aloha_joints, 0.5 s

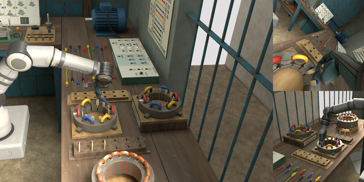R joints 24 31 25 83 26 73 -102, 496 62 891, 0 0 -100, -3 100 0, 0, tips 14 35 89, 17 43 89, 5 38 53. Torso joints 429. Base. Camera 373 -1055 1637, 22 82 -53, 97 -21 7
[0.417, 0.534, 0.437, 1.457, 0.452, 1.269, -1.789, 0.00, 0.014, 0.035, 0.089, 0.017, 0.043, 0.089, 0.005, 0.038, 0.053, 0.429, 0.000, 0.000, 0.000]

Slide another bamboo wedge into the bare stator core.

[0.417, 0.580, 0.432, 1.505, 0.447, 1.191, -1.832, 0.00, 0.019, 0.054, 0.076, 0.021, 0.025, 0.077, 0.005, 0.038, 0.053, 0.428, 0.000, 0.000, 0.000]
